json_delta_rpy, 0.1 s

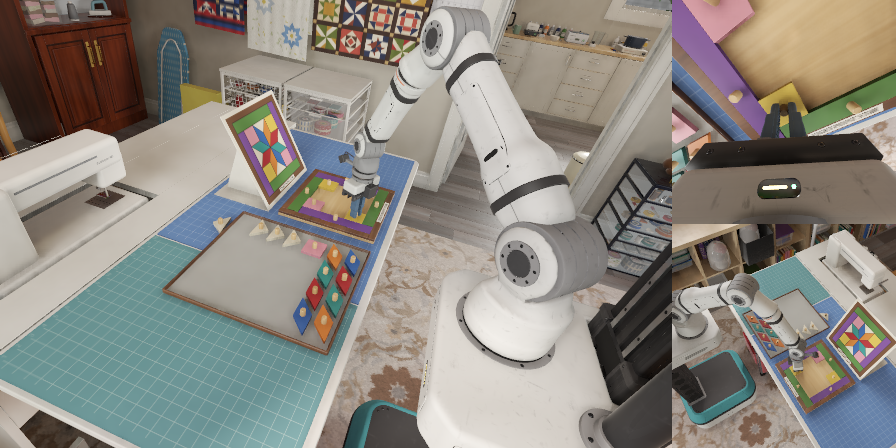R 422 -421 38, 1 -1 -100, -43 -90 0, 12. Base. Camera 270 488 662, 18 -78 -59, -94 -31 12

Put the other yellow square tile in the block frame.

{"arm": {"grip": 0.00}}
